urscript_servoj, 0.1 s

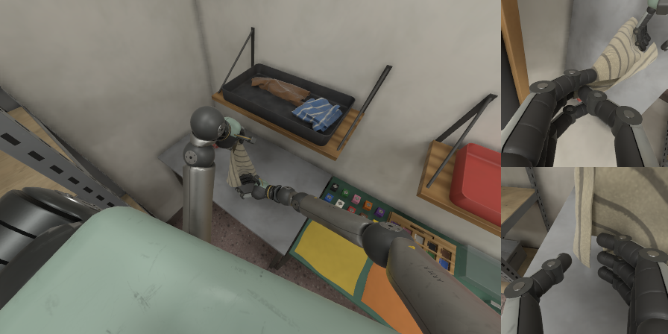R joints 48 3 -105 52 1 23 137, 497 236 82, 8 92 -37, 100 -5 7, 30, tips 0 -25 145, 23 23 147, 0 23 147, -23 23 146. L joints 6 -7 8 138 -19 -106 4, 519 254 367, 61 6 -79, -79 5 -61, 0, tips 0 1 144, 23 4 144, 0 -13 150, -23 2 144. Torso joints 852. Base. Head 23 54. Camera 122 29 829, 53 22 -82, 39 -92 0
servoj([0.8463, 0.0480, -1.8269, 0.9019, 0.0179, 0.4050, 2.3915]) # right
rq_move(195) # right
set_thumb([0.000, -0.025, 0.145]) # right
set_index([0.023, 0.023, 0.147]) # right
set_middle([0.000, 0.023, 0.147]) # right
set_ring([-0.023, 0.023, 0.146]) # right
servoj([0.1084, -0.1272, 0.1462, 2.4027, -0.3257, -1.8447, 0.0676]) # left
rq_move(255) # left
set_thumb([0.000, 0.001, 0.144]) # left
set_index([0.023, 0.004, 0.144]) # left
set_middle([0.000, -0.013, 0.150]) # left
set_ring([-0.023, 0.002, 0.144]) # left
set_torso([0.852])
set_base([0.000, 0.000, 0.0000])
set_head([0.3971, 0.9499])

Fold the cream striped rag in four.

servoj([0.8462, 0.0406, -1.8248, 0.8972, 0.0150, 0.4026, 2.3914]) # right
rq_move(213) # right
set_thumb([0.000, -0.020, 0.145]) # right
set_index([0.023, 0.018, 0.147]) # right
set_middle([0.000, 0.018, 0.147]) # right
set_ring([-0.023, 0.019, 0.146]) # right
set_thumb([0.000, -0.009, 0.138]) # left
set_index([0.023, 0.005, 0.143]) # left
set_middle([0.000, 0.005, 0.144]) # left
set_head([0.3946, 0.9482])
